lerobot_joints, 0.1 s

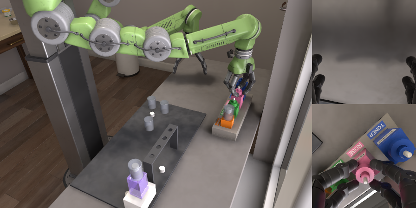R joints -22 68 -3 38 134 129 115, 666 41 864, 0 0 -100, 76 65 0, 18, tips 19 -17 146, 18 17 146, -18 16 146, -18 -16 146. L joints 13 -37 88 63 127 152 -62, 427 233 818, 3 -17 -99, 99 17 0, 126, tips 18 74 147, 18 -74 147, -18 -74 147, -18 74 147. Torso joints 598. Base. Camera 687 -863 1453, -31 74 -59, 94 34 -6
{"right_j1.pos": -22.3, "right_j2.pos": 68.4, "right_j3.pos": -3.3, "right_j4.pos": 37.7, "right_j5.pos": 133.6, "right_j6.pos": 128.5, "right_j7.pos": 115.4, "right_grip.pos": 14, "right_thumb_x.pos": 18.8, "right_thumb_y.pos": -16.8, "right_thumb_z.pos": 146.2, "right_index_x.pos": 18.4, "right_index_y.pos": 16.8, "right_index_z.pos": 146.0, "right_middle_x.pos": -18.4, "right_middle_y.pos": 16.2, "right_middle_z.pos": 145.9, "right_ring_x.pos": -18.4, "right_ring_y.pos": -16.2, "right_ring_z.pos": 146.2, "left_j1.pos": 13.0, "left_j2.pos": -37.0, "left_j3.pos": 88.3, "left_j4.pos": 63.2, "left_j5.pos": 127.2, "left_j6.pos": 152.2, "left_j7.pos": -62.2, "left_grip.pos": 100, "left_thumb_x.pos": 18.4, "left_thumb_y.pos": 74.0, "left_thumb_z.pos": 146.6, "left_index_x.pos": 18.4, "left_index_y.pos": -74.1, "left_index_z.pos": 146.5, "left_middle_x.pos": -18.4, "left_middle_y.pos": -74.1, "left_middle_z.pos": 146.5, "left_ring_x.pos": -18.4, "left_ring_y.pos": 74.1, "left_ring_z.pos": 146.5, "t1.pos": 598.3, "forward.pos": 0.0, "left.pos": 0.0, "turn_left.pos": 0.0}

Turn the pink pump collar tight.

{"right_j1.pos": -22.3, "right_j2.pos": 69.1, "right_j3.pos": -3.2, "right_j4.pos": 36.1, "right_j5.pos": 134.3, "right_j6.pos": 127.5, "right_j7.pos": 107.0, "right_grip.pos": 18, "right_thumb_x.pos": 18.1, "right_thumb_y.pos": -18.2, "right_thumb_z.pos": 147.0, "right_index_x.pos": 18.4, "right_index_y.pos": 19.7, "right_index_z.pos": 147.0, "right_middle_x.pos": -18.4, "right_middle_y.pos": 18.6, "right_middle_z.pos": 146.4, "right_ring_x.pos": -18.4, "right_ring_y.pos": -19.0, "right_ring_z.pos": 146.7, "left_j1.pos": 12.9, "left_j2.pos": -36.9, "left_j3.pos": 88.2, "left_j4.pos": 63.1, "left_j5.pos": 127.2, "left_j6.pos": 152.2, "left_j7.pos": -62.2, "left_grip.pos": 100, "left_thumb_x.pos": 18.4, "left_thumb_y.pos": 74.0, "left_thumb_z.pos": 146.6, "left_index_x.pos": 18.4, "left_index_y.pos": -74.1, "left_index_z.pos": 146.5, "left_middle_x.pos": -18.4, "left_middle_y.pos": -74.1, "left_middle_z.pos": 146.5, "left_ring_x.pos": -18.4, "left_ring_y.pos": 74.1, "left_ring_z.pos": 146.5, "t1.pos": 598.3, "forward.pos": 0.0, "left.pos": -0.1, "turn_left.pos": 0.0}
